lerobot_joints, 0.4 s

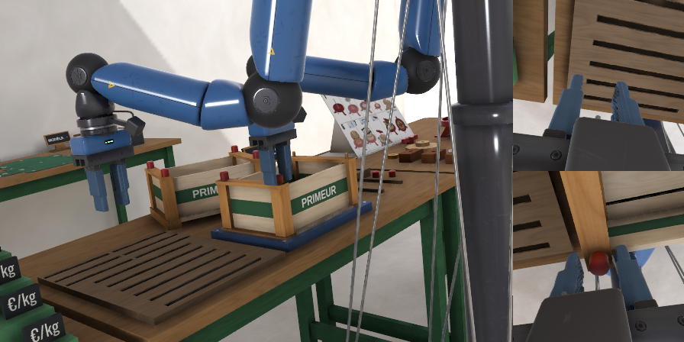R joints -52 3 102 0 -105 51, 310 76 137, 0 0 -100, 1 -100 0, 38. L joints 31 5 105 0 -110 -30, 406 411 167, 0 0 -100, 2 -100 0, 34. Torso joints 824. Base. Camera -489 938 383, 69 -70 -19, -72 -68 -13
{"right_j1.pos": -51.9, "right_j2.pos": 2.7, "right_j3.pos": 102.1, "right_j4.pos": -0.2, "right_j5.pos": -104.6, "right_j6.pos": 51.1, "right_grip.pos": 40, "left_j1.pos": 30.8, "left_j2.pos": 5.1, "left_j3.pos": 104.7, "left_j4.pos": 0.0, "left_j5.pos": -109.9, "left_j6.pos": -30.0, "left_grip.pos": 36, "t1.pos": 824.5, "forward.pos": 0.0, "left.pos": 0.0, "turn_left.pos": 0.0}

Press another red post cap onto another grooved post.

{"right_j1.pos": -51.9, "right_j2.pos": 2.7, "right_j3.pos": 102.3, "right_j4.pos": -0.2, "right_j5.pos": -104.8, "right_j6.pos": 51.1, "right_grip.pos": 40, "left_j1.pos": 30.8, "left_j2.pos": 5.1, "left_j3.pos": 104.7, "left_j4.pos": 0.0, "left_j5.pos": -109.9, "left_j6.pos": -30.0, "left_grip.pos": 36, "t1.pos": 824.7, "forward.pos": -0.1, "left.pos": -0.2, "turn_left.pos": 0.0}
